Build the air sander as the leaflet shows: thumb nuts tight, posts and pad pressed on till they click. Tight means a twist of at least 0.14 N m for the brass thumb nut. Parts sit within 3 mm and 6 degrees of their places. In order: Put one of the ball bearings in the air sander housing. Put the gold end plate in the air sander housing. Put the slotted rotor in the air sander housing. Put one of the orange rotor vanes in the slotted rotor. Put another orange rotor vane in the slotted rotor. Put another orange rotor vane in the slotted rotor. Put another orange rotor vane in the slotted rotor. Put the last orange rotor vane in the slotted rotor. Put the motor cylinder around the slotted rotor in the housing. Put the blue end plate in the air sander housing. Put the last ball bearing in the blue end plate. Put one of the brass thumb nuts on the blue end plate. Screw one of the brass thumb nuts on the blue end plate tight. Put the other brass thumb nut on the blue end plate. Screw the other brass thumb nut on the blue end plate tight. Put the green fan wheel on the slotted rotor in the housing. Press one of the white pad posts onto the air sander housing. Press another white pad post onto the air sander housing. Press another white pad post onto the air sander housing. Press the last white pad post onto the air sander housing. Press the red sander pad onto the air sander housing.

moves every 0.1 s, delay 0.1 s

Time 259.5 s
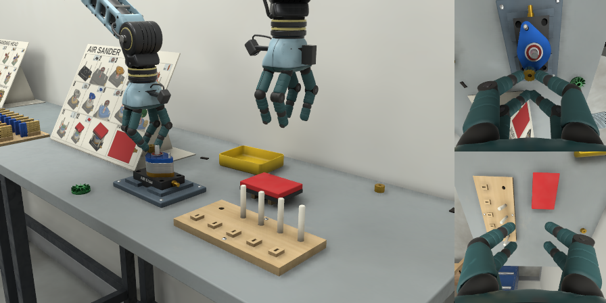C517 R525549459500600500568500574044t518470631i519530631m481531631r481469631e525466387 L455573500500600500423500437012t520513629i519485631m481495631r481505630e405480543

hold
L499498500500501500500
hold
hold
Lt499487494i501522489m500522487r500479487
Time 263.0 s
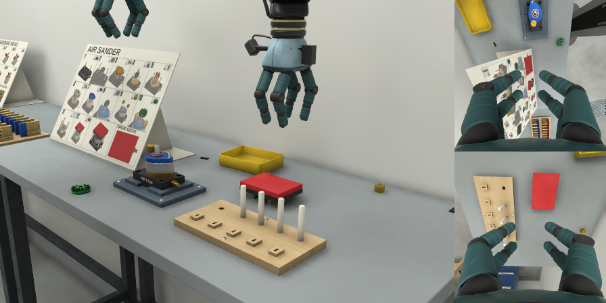C517 R525549459500600500568500574044t518470631i519530631m481531631r481469631e525466387 L440515524501600500422501437026t519521631i519479631m481479631r481521631e368453553

L487493520500500501500
L492496511
hold
L498499501500500500500
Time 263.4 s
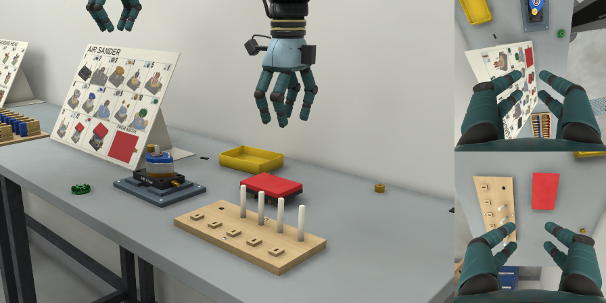C517 R525549459500600500568500574044t518470631i519530631m481531631r481469631e525466387 L436513530500600500422500437026t519521631i519479631m481479631r481521631e363454552

hold
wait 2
B503500500
B513500500
B526500501
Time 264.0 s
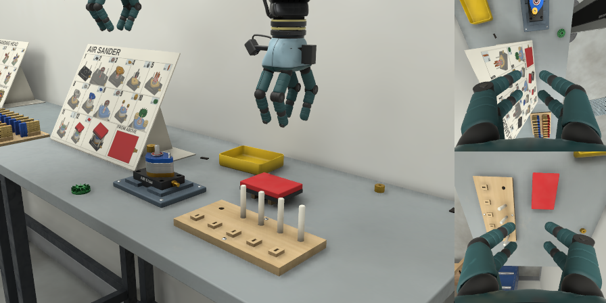C517 R525548460500600500568500574044t518470631i519530631m481531631r481469631e526466389 L437512530500600500422500437026t519521631i519479631m481479631r481521631e364454554

B536501501
B540501501
B538501500
B530500501
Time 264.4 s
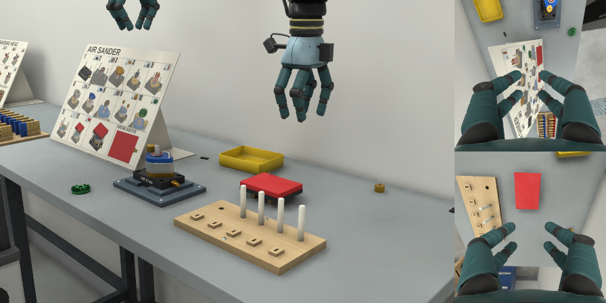C517 R538549473499600500567501574044t518470631i519530631m481531631r481469631e537466400 L449513543500600500422500437026t519521631i519479631m481479631r481521631e375454564

B516500500
hold
hold
hold
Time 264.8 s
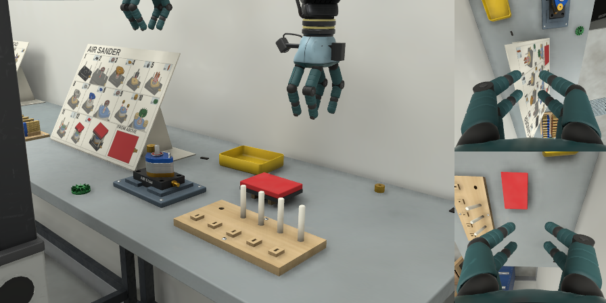C517 R539549474500600500567500574044t518470631i519530631m481531631r481469631e540466402 L450513545500600500422500437026t519521631i519479631m481479631r481521631e377453567

hold
hold
hold
hold
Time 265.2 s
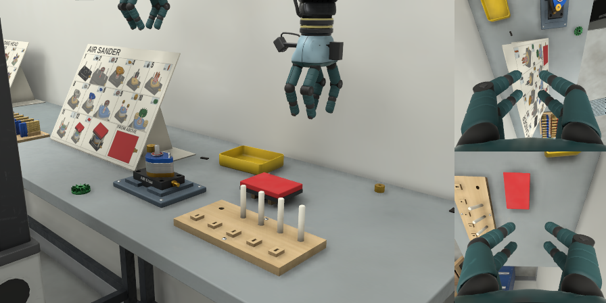C517 R540549475499600500567501574044t518470631i519530631m481531631r481469631e540466403 L451513546500600500422500437026t519521631i519479631m481479631r481521631e378454567

hold
R502504497500506500500t500502500i500498500m500498500r500502500
R508510499500515500500t500505500i500496500m500495500r500505500
R514516501500529500500
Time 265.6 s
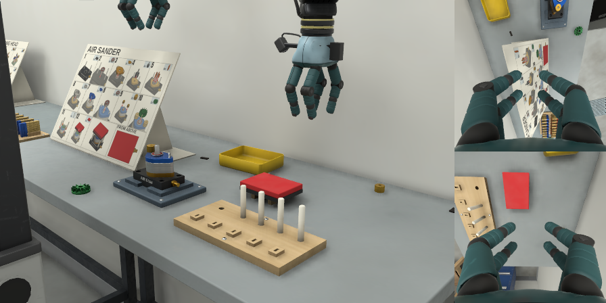C517 R540550474500600500571500570041t518471631i519529631m481530631r481471631e540467403 L450513545500600500422500437026t519521631i519479631m481479631r481521631e377454567

R516517502499541499500t500504500i500496500m500495500r500504500
R515516502499549499500t500504500i500496500m500495500r500505500
R513513500499553499500t500504500i500496500m500495500 L499500499
R511511500499554499500t500504500i500496500m500495500r500504500
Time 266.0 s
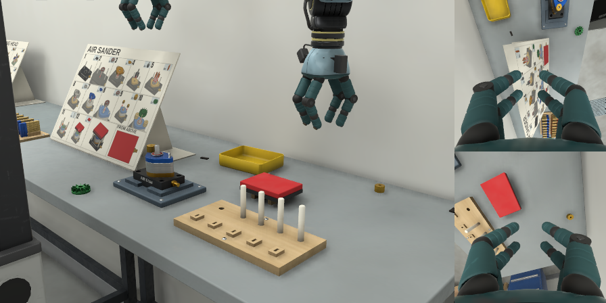C517 R546556475499600499596501527032t518477631i519524631m481524631r481476631e540470406 L451513545500600500422500437026t519521631i519479631m481479631r481521631e377454567

R510510501499554499500t500504500i500496500m500495500r500504500
R511510502499554500500t500504500i500496500m500495500r500504500e501504511
R512509502499554500500t500504500i500496500m500495500r500504500
R512509503499555500500t500504500i500496500m500495500r500504500
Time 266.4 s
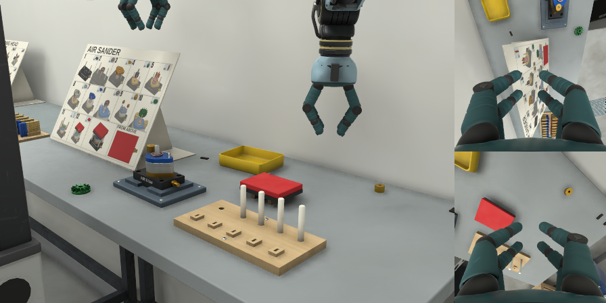C517 R550559476498600498594501467022t518482631i519520631m481518631r481480631e540471408 L451513545500600500422500437026t519521631i519479631m481479631r481521631e378454567

R511508502499555500500t500504500i500496500m500495500r500504500
R510507502499555500500t500504500i500496500m500495500r500504500
R510506502500554500500t500504500i500502500m500495500r500504500
R510506502500554501500t500504500m500495500r500504500
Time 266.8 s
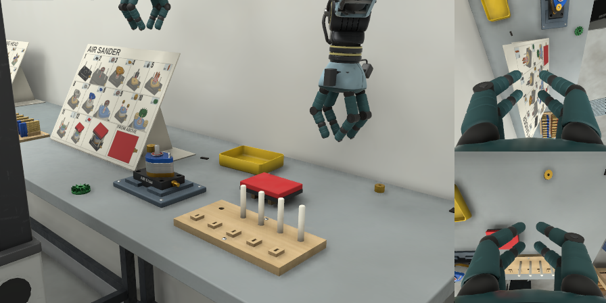C517 R553562477496600498557501418014t518486631i519516631m481513631r481485631e540473410 L451513545500600500422500437026t519521631i519479631m481479631r481521631e377454567

R510507502500554501500t500504500m500495500r500504500
R510506503500554501500t500504500m500495500r500499500
R510506503500554501500t500504500m500495500
R510506503500554501500t500504500m500496500e500502506
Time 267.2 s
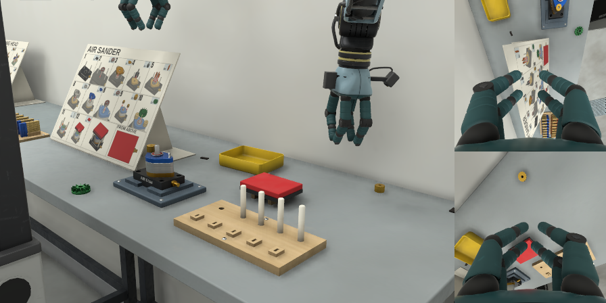C517 R557564478494600501500501400012t518491631i519520631m481507631r481486631e540475411 L451513545500600500422500437026t519521631i519479631m481479631r481521631e377454567

R510506503500555501500t500504500m500497500
R510506503500555501500t500502499i500495499m500495498r500506499
R510505503501555501500t500510494i500481493m500483490r500520492
R510505503501554501500t500501500i500496500m500500501r500504500
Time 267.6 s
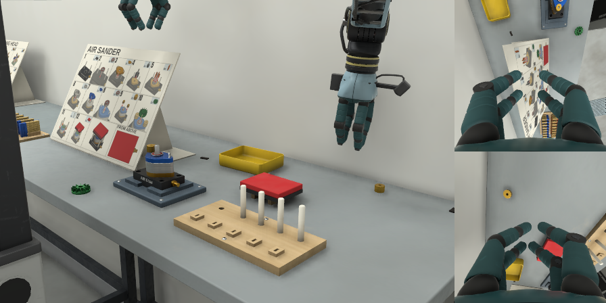C517 R561566479494600504442500419002t518496629i519515629m481502630r481489630e540476413 L451513545500600500422500437026t519521631i519479631m481479631r481521631e377454567

R510505503501554500500i500499502m500502502r500502501
R510505503501554500500t500498503i500501503r500502501
R510506503501555500500i500498501r500504500
R510507503502555500500i500496500r500505500
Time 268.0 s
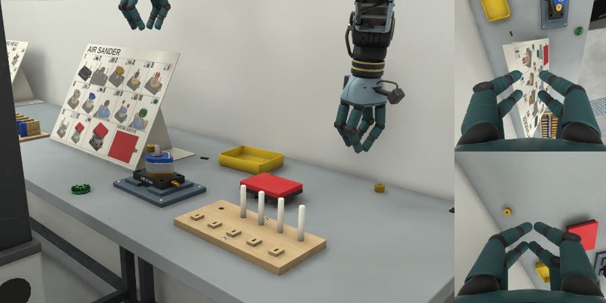C517 R564568480498600508406500467001t518496631i519513631m481505632r481490631e539478413 L451513545500600500422500437026t519521631i519479631m481479631r481521631e377454567

R510507504502555500500i500495500r500506500
R511507504502554500500i500495500m500499499
R511508504501554500500i500495500e499503511
R511509504501554500500t500501499m500497498r500504498
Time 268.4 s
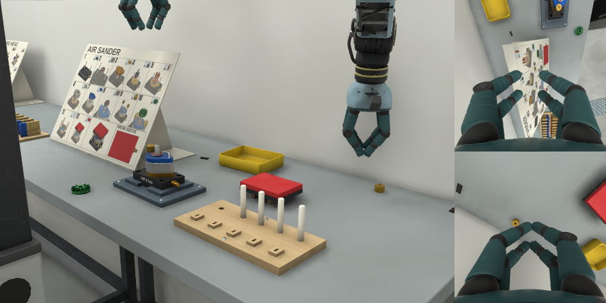C517 R568571482503600510404500528000t518495632i519509632m481506632r481493632e539480415 L451513545500600500422500437026t519521631i519479631m481479631r481521631e377454567

R511510504501555499500t500504498i500495498m500493497r500508497
R511512503501555499500t500503499i500497498m500494498r500506498
R510514504501554498500t500504498i500496497m500493497r500506497
R508517503501550498500t500503499i500496498m500494497
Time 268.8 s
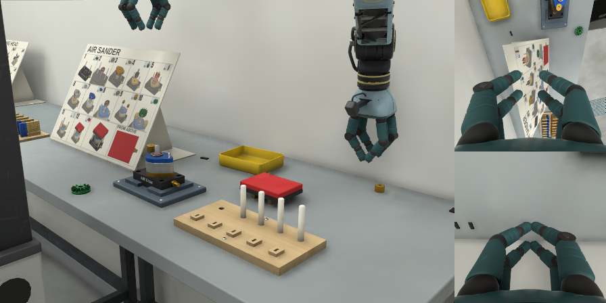C517 R572575483508599507438500578000t518496631i519509631m481506632r481494632e538482420 L451513545500600500422500437026t519521631i519479631m481479631r481521631e377454567

R506520503501544498500
R503520501501530499500t500503499i500495498m500493497r500506497
R501516501m500494497
hold
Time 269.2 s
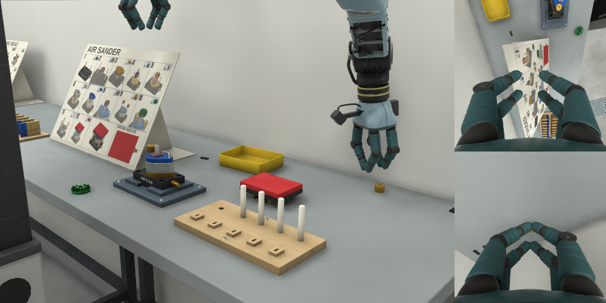C517 R574582484511599503473500596000t518496631i519509631m481506632r481494632e536486425 L451513545500600500422500437026t519521631i519479631m481479631r481521631e377454567

R499503499500502499500
hold
hold
Rr500505497
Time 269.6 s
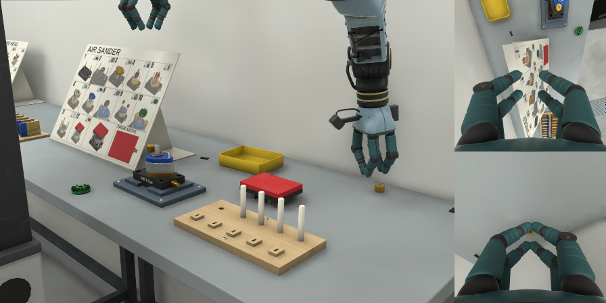C517 R574582484512599503474500597000t518496631i519509631m481506631r481493631e536487425 L451513545500600500422500437026t519521631i519479631m481479631r481521631e377454567

Rm500495497
hold
hold
R498499500m500495498r500505498
Rt500502498i500496498
hold
Rm500495498
Rt500502499
Rr500504498
Rm500496498
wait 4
R499501499
R500503499
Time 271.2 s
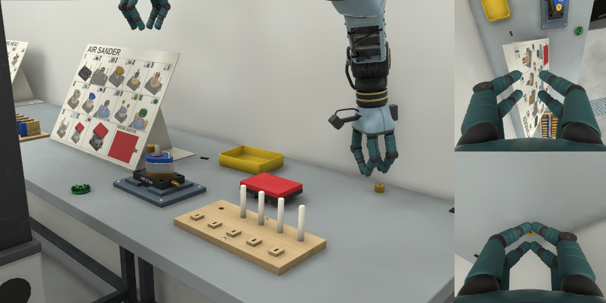C517 R574582484512599503474500597000t518496630i519509631m481506631r481493631e536487426 L451513545500600500422500437026t519521631i519479631m481479631r481521631e377454567

R500505500500500501500
R500506500
R500506500
R500506500
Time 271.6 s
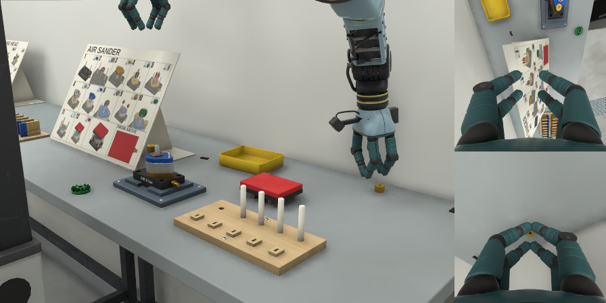C517 R574584484511599503474500597000t518496630i519509631m481506631r481493631e535488427 L451513545500600500422500437026t519521631i519479631m481479631r481521631e377454567

R500506500
R500507500r500503498
R500507499
R499507499m500497498
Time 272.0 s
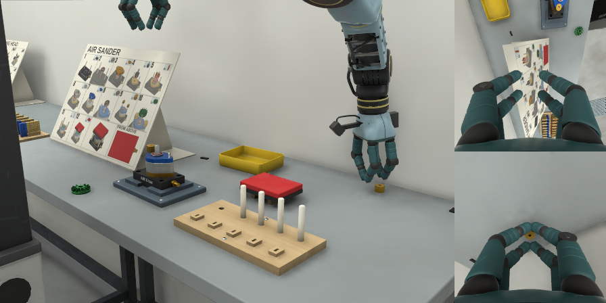C517 R575587485511599503474500597000t518496630i519509631m481506631r481493631e534490429 L451513545500600500422500437026t519521631i519479631m481479631r481521631e377454567

R499507499t500502499
R499507499i500497498
R499507499
R499506499
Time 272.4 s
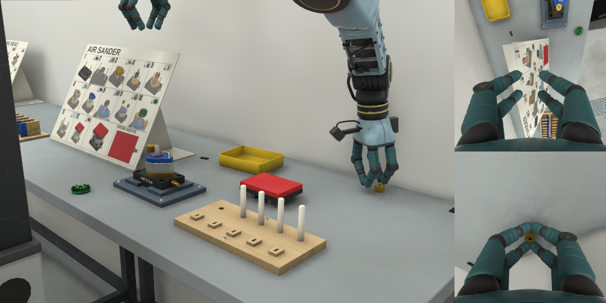C517 R575589485511599503474500597000t518496630i519509630m481506630r481493630e533491430 L451513545500600500422500437026t519521631i519479631m481479631r481521631e377454567

R499499499i500497499
hold
hold
hold
